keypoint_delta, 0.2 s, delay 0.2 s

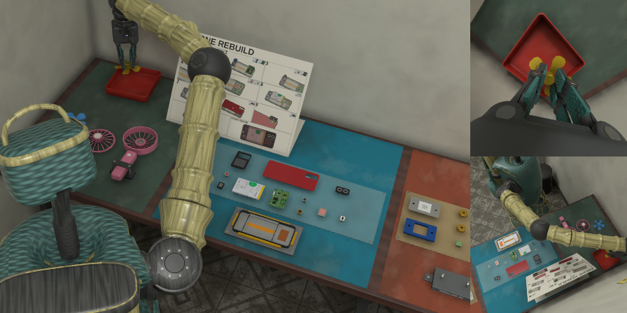R -280 1282 1734, 1 100 0, -98 1 -21, 18. Base. Camera 1388, 4 70 71, 100 -6 0

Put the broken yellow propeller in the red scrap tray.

R505510497483501498516500505
